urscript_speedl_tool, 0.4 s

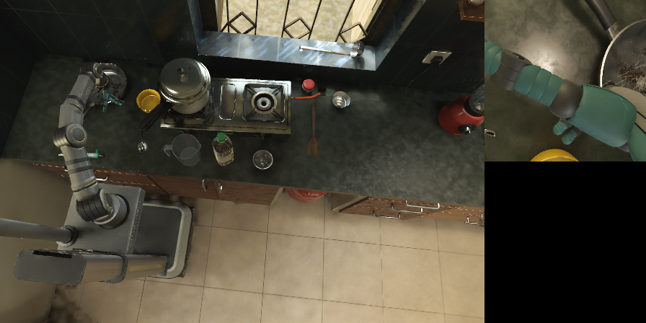R -555 1270 692, 66 71 -24, -66 71 24, 44, tips 100 0 43, 18 56 105, 3 56 106. Base. Camera 1402, 1 95 30, 100 -1 0

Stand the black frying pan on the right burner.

speedl(in_tool([0.001, 0.002, -0.002, 0.00, 0.00, 0.00]), a=5)
rq_move(116)
set_thumb([0.000, 0.000, 0.000])
set_index([0.000, 0.000, 0.000])
set_middle([0.000, 0.000, 0.000])
set_base([-0.013, 0.287, 0.004])
